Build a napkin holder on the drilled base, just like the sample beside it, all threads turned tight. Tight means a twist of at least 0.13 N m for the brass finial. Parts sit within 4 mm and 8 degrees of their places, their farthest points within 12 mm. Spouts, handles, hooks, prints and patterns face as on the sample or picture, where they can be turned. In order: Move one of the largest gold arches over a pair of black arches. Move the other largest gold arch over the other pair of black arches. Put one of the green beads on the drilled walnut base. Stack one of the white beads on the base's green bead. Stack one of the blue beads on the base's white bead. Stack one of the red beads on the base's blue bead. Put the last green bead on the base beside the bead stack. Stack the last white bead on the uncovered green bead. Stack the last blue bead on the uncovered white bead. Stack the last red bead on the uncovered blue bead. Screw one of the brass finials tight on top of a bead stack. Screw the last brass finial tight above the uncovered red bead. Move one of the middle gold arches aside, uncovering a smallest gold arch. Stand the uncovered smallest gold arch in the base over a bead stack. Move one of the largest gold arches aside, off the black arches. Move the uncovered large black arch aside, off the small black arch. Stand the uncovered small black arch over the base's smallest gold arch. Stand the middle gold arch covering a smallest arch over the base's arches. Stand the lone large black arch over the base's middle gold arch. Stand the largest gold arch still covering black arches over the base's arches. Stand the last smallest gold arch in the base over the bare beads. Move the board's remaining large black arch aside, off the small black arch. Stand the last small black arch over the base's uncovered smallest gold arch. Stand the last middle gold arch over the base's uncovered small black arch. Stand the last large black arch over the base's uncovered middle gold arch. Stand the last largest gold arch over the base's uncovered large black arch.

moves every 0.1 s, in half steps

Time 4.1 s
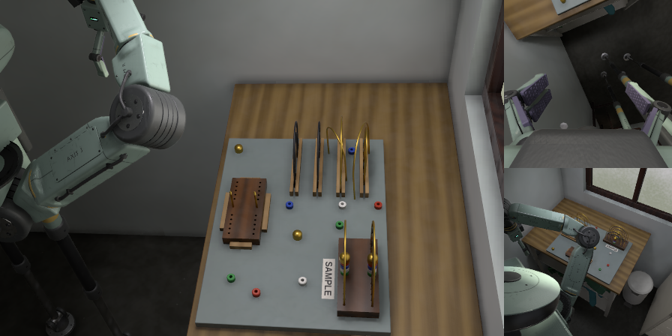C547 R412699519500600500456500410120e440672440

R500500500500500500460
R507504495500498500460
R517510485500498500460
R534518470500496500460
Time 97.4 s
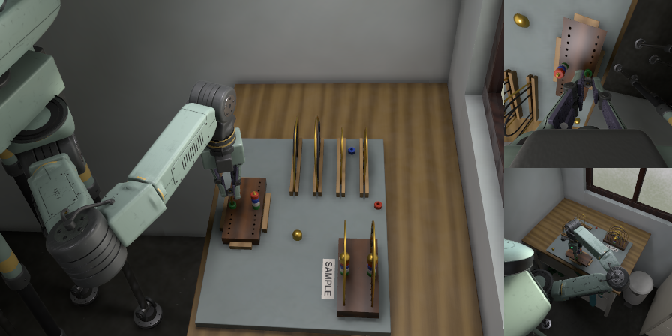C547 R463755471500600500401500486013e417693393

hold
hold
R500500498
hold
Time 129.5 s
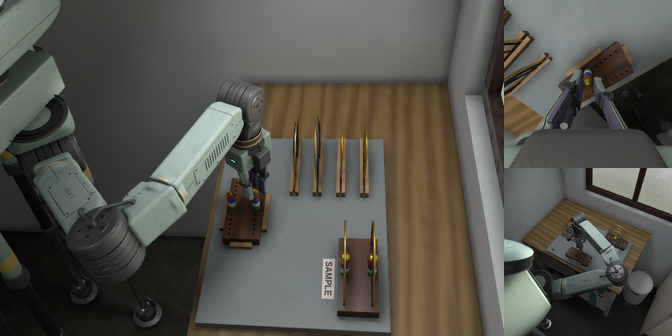C547 R476754469500600500424500435018e423696395

R500500500500604500500
R500500500500600500500
R500500500500576500500
R500500500500548500500
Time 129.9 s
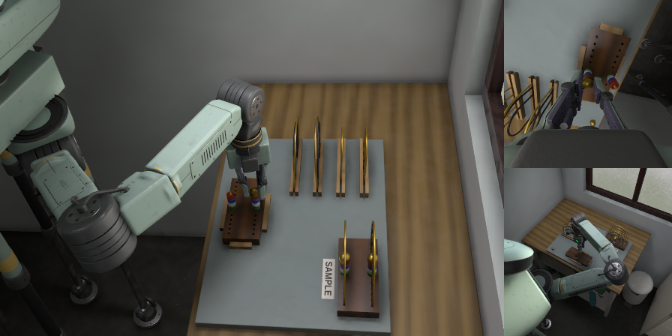C547 R476754469500600500400500493018e421689397

R500500500500536500500e502502500
R500500500500534500500e505520495
R500500500500536500500
R500500500500540500500
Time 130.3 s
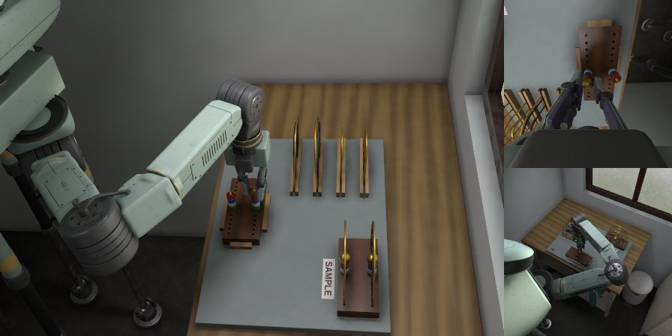C547 R475754469500600500401500516018e422690396

R500500500500562500500e499490504
R500500500500588500500e502508498
R500500500500600500500
R500498500500606500500e502498502
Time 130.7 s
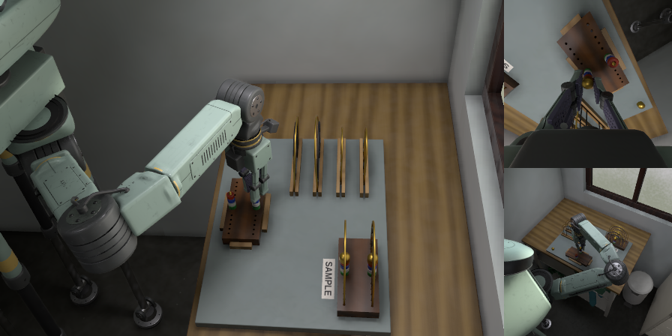C547 R476754469500600500427500568018e421689397

R500498500500608502500e502502500
R502500500500604502500e502498502
R500498500500606500500e502504500
R500498500500606500500
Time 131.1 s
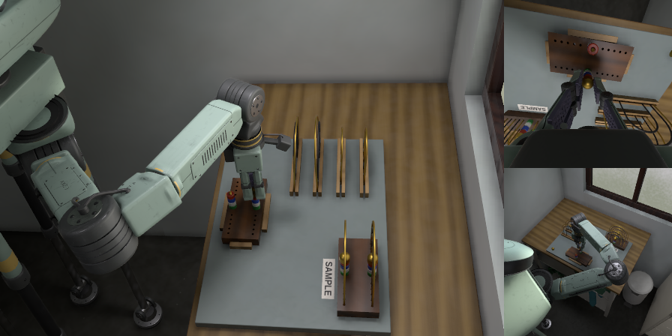C547 R476754469500600500508500600018e422690397

R500500500500604500500e502506498
R500500500500604500500e502508498
R500500500500606502500e500494502
R500500500500604502500e502502500
